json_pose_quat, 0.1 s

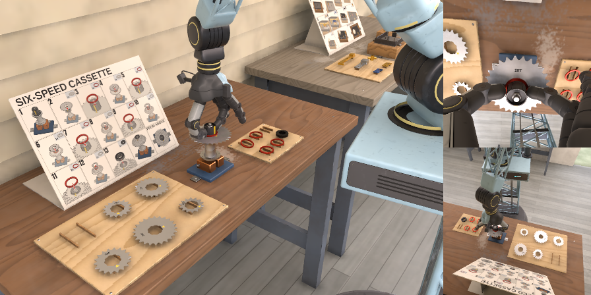R 581 51 115, 0 1 -100, -14 -99 -1, 34, tips 0 -31 158, 30 113 166, 0 27 159, -30 113 166. Camera 19 995 693, 42 -76 -50, -87 -49 0
{"arm": {"position": [0.581, 0.051, 0.115], "rotation": [0.004, -0.997, 0.072, 0.001], "gripper": 0.034, "thumb": [0.000, -0.031, 0.158], "index": [0.030, 0.113, 0.166], "middle": [0.000, 0.027, 0.159], "ring": [-0.030, 0.113, 0.166]}}

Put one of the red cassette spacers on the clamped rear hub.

{"arm": {"position": [0.582, 0.051, 0.113], "gripper": 0.035, "thumb": [0.000, -0.032, 0.158], "index": [0.030, 0.114, 0.166], "ring": [-0.030, 0.114, 0.166]}}
